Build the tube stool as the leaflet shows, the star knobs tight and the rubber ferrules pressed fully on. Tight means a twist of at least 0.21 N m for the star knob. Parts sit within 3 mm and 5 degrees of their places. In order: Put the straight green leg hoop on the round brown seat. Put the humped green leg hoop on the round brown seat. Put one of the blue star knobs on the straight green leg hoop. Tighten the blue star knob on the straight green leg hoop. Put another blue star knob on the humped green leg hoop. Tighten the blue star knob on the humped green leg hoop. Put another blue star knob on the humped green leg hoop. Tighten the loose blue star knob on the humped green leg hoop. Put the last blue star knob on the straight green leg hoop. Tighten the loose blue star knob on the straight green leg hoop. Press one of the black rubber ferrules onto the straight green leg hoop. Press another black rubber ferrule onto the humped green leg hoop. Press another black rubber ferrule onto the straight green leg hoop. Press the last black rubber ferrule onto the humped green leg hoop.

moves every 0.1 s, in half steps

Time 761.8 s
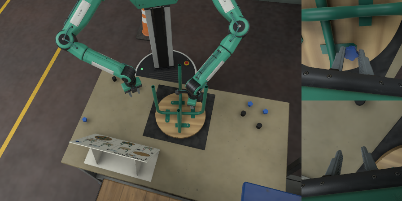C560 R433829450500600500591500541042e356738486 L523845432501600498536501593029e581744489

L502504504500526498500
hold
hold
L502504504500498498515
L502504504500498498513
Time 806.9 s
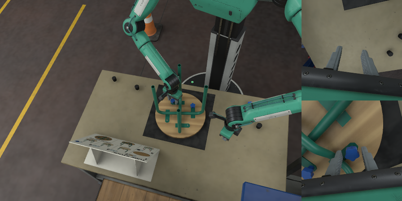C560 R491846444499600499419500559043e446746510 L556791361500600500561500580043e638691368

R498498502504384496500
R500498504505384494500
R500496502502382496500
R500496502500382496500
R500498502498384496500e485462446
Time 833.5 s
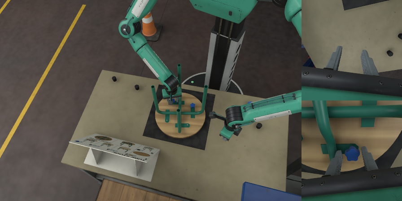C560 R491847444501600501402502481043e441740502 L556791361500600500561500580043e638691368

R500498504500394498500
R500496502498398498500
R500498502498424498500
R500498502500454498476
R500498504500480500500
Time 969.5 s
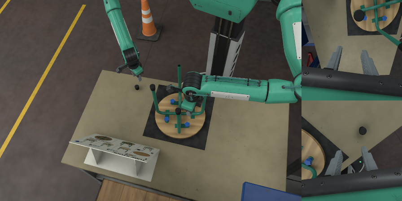C560 R438816471501600501434500575042e416711546 L514750377500600500546500589042e606688363

R470608537500492502500e517534494
R475600534500488502500e517534488
R479588526498486502500
R486570519498486502500
R491548511500488500500
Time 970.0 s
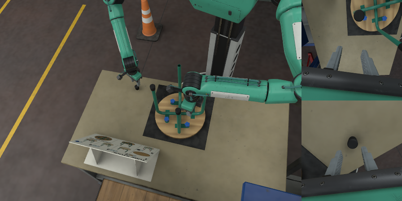C560 R432840478500600500426500567042e421720544 L514750377500600500546500589042e606688363

R497524508500494500500
hold
R502498502
hold
R502502500
R502518498
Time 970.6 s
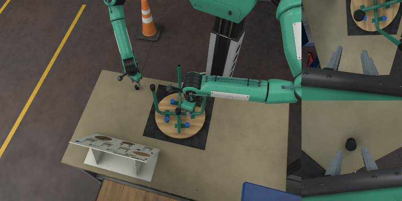C560 R431842478500600500425500566042e422722543 L514750377500600500546500589042e606688363

R502536496
R502540496
R502534498
R502528502
R502522502
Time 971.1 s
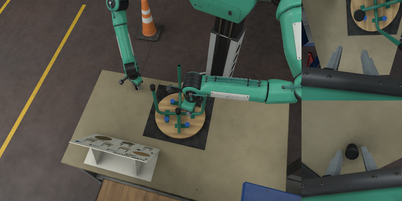C560 R431852478500600500425500566042e425727539 L514750377500600500546500589042e606688363

R504516500
R502510500
hold
R502500500
R502498500500498500475
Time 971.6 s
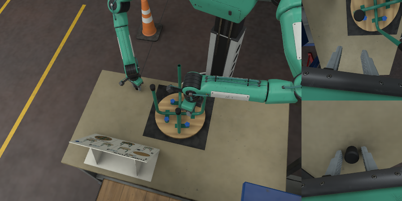C560 R431854478500600500425500566042e427729538 L514750377500600500546500589042e606688363

hold
R502498500500500502500
hold
R502496500
R502490502
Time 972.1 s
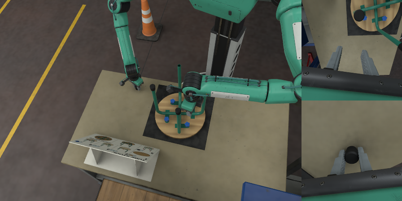C560 R432854478499600500425500566027e427729538 L514750377500600500546500589042e606688363

R502484502
R502476502
R500472500
R500480500
hold
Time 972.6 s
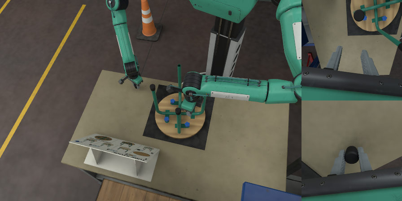C560 R431849478499600500425500566027e425726540 L514750377500600500546500589042e606688363

hold
hold
R508486499500486500500
R515472493500472500500e485482492
R521456490500460500500
R527444489500450500500
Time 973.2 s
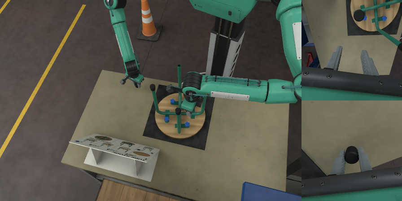C560 R434844476499600500414499551027e422723539 L514750377500600500546500589042e606689363

R535430487500440500500
R541424488500434500500
R546418486500432500500
R545418488500432500500
R545418488502434500500
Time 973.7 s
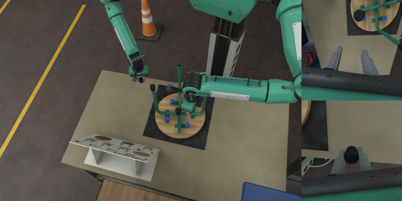C560 R444825473499600499400499494027e416713540 L514750377500600500546500589042e606689363

R545420488502434500500e480464482
R547418489502434500500
R548418487500434498500
R550420487500434498500
R549420489500434500500
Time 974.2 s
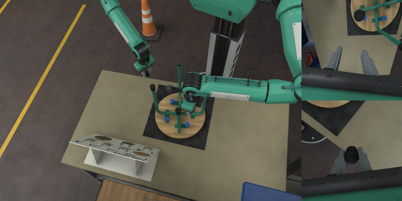C560 R456803469500600500422500438027e412704537 L514750377500600500546500589042e606689363

R551418489502434500500
R554418487502436500500
R556420485500436500500e490476457
R556422487500434500500e491474451
R557426488502434500500
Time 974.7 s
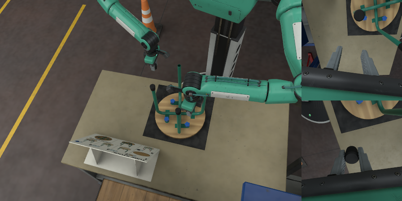C560 R470782466500600500472500404027e409698528 L514750377500600500546500589042e606688363

R560430486502434500500
R566436484500432500500
R570444483500430500500
R574454481500430500500
R576462481500430500500
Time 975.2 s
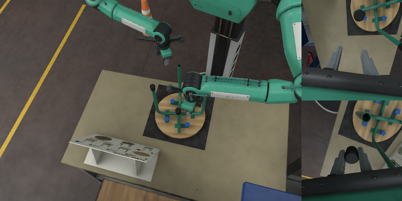C560 R485767462500600500528500404027e410695508 L514750377500600500546500589042e606688363

R572470483500436500500e526490402
R564476484500444500500
R552484487500456500500
R539492490500468500500
R520496496500484500500
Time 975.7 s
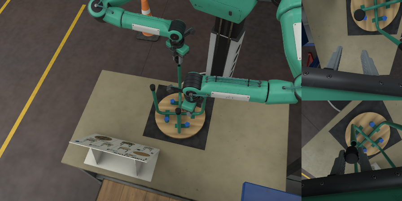C560 R503761456499600500574500432027e417694487 L514750377500600500546500589042e606688363

R508498501
hold
R500500502500500500500
hold
R502500502
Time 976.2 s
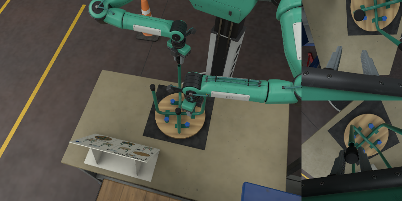C560 R503761456500600500575500434027e418694486 L514750377500600500546500589042e606688363

R502510502
R502522502
R500526504
R500522504
R500518502
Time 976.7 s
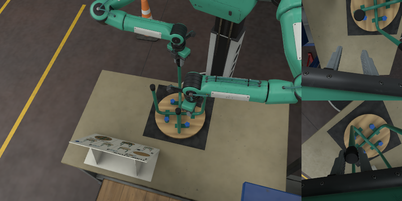C560 R503767456499600500575500434027e418697487 L514750377500600500546500589042e606688363

R502516500
R502514502
R502512502
R502510502
R502508502
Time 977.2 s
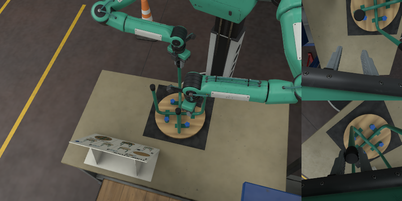C560 R503770456499600500575500434027e419699487 L514750377500600500546500589042e606688363

hold
R502502502
hold
hold
R500506502
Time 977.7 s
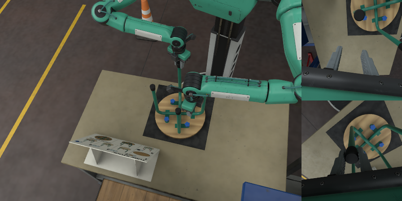C560 R503771456499600500575500434027e419700487 L514750377500600500546500589042e606688363

R500514502
R502516502
R502514502
R502512502
R502510502
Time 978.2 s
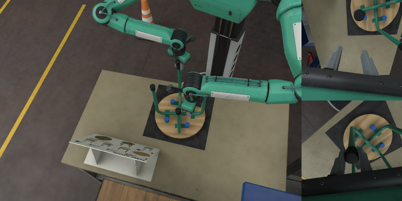C560 R503775456499600500575501434027e419701488 L514750377500600500546500589042e606688363

R502510502
R502510502500500498500
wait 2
R502506502
R502502502
R502498502
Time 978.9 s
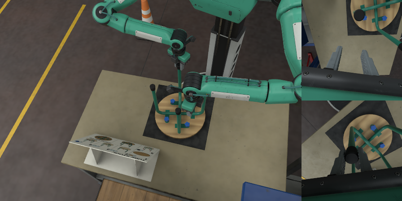C560 R503775456500600500575500434027e419701488 L514750377500600500546500589042e606689363

R502494502
hold
hold
R502494502500500500515
hold
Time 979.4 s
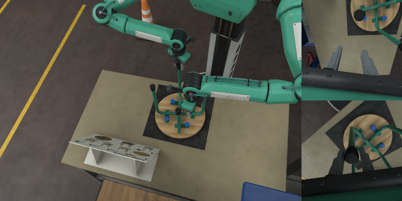C560 R503774456500600500575501434042e419702488 L514750377500600500546500589042e606688363

hold
hold
hold
hold
R500484502
R502468502
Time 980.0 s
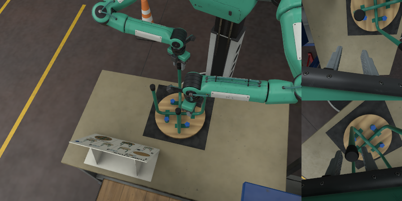C560 R503772456500600500575500434042e419701488 L514750377500600500546500589042e606688363

R502456502
R501448506
R501440514
R502438524
R502440542
